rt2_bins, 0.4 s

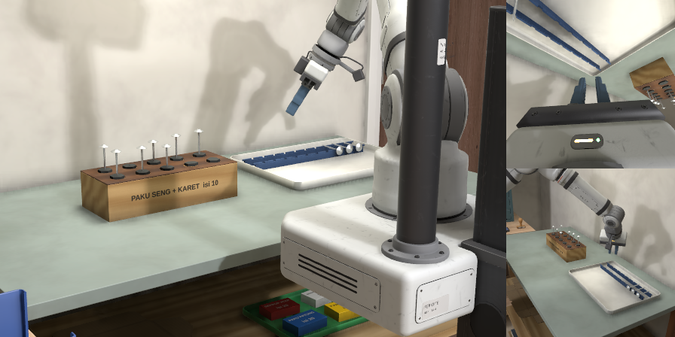R 674 -234 139, 35 38 -86, -73 68 0, 18. Base. Camera -813 948 506, 78 -56 -26, -58 -81 0

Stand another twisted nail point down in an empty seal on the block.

0 133 94 119 139 117 72 213 128 128 128
